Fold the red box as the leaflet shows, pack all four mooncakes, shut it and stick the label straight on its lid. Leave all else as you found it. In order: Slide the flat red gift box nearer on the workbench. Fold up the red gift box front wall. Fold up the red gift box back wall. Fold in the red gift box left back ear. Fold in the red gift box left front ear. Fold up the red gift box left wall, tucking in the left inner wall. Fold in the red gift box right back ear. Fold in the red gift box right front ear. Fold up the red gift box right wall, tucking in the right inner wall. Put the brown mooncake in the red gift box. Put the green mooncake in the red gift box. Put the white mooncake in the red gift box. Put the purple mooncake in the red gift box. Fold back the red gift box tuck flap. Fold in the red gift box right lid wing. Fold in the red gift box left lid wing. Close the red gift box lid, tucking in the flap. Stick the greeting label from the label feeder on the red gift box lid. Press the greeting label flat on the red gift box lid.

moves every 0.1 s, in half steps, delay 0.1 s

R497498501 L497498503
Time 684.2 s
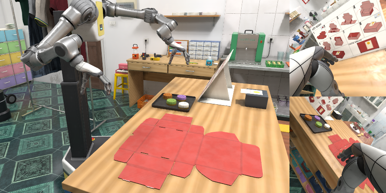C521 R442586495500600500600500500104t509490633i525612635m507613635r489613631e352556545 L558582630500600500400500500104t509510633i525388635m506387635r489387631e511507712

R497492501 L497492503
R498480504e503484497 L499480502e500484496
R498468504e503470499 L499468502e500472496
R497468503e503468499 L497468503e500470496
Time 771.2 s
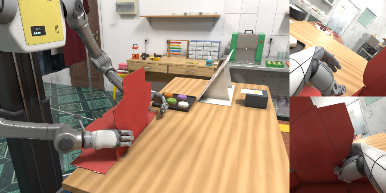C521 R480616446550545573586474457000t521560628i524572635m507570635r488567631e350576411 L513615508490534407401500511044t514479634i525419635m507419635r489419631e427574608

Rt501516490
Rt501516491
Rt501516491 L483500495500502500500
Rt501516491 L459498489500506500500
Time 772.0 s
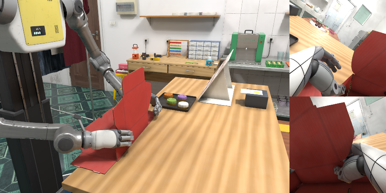C521 R480616446551545573586474457000t521560628i524572635m507570635r488567631e350576411 L503615503483534408402500518043t514478634i525420635m507420635r489419631e425574609

Rt501516491 L484500458500520500500t501487498i499507499m500504499
Rt501516491 L490500458500522500500t500501500i500501500m500501500r500501500
Rt501516490 L496500470500518500500m500501500
R495516507t501516490 Lt499508501
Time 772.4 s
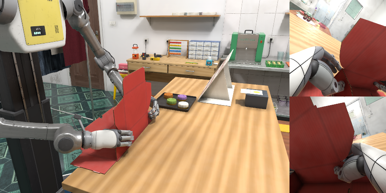C521 R480616446550545573586474457000t521560628i524572635m507570635r488567631e350576411 L500615494470534411405500532032t515472634i525424635m507422635r489422631e434572607

Rt501516490 L498498499t499505501
Rt501516490
Rt501516491
Rt501516491
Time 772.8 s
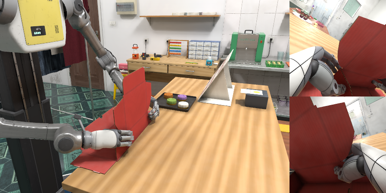C521 R480616446550545573586474457000t521560628i524572635m507570635r488567631e350576411 L499615494468534412406500534040t514479635i525423635m507423635r489422631e436572606

Rt501516491 L498500495t501496500i500502500m500502500r500502500
Rt501516490 L496500483500504500500t501493499m500501500r500503500
Rt501516490 L496500474500506500500t501485497i499507499m500503499r500506500
Rt501516490 L498500475500504500500t502474493i499513497m500506498r500506500
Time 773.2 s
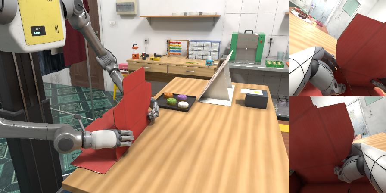C521 R480616446551545573586474457000t521560628i524572635m507570635r488567631e350576411 L499615491466534412407500536035t514475634i525425635m507424635r489424631e437572605

Rt501516490 L499500478t502476493i499512497m500507498
Rt501516491 L501500483t500487496m500505499
Rt501516491 L501500487t498495499i499507498m500504500r500504500
Rt501516490 L502500490t498498500i499507498m500503500
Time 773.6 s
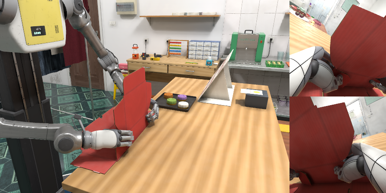C521 R480616446550545573586474457000t521560628i524572635m507570635r488567631e350576411 L499615487465534413407500537006t518455629i524435633m507431633r489429631e440572602

Rt501516490 L502500490t498495499i500507499m500503500r500504500
Rt501516490 L502500490t499491497i500506499m500503500r500503500
Rt501515491 L502500490t499488496i500506499m500504500r500503500
Rt501515491 L501500492t499486495i499508497m500504499r500503500
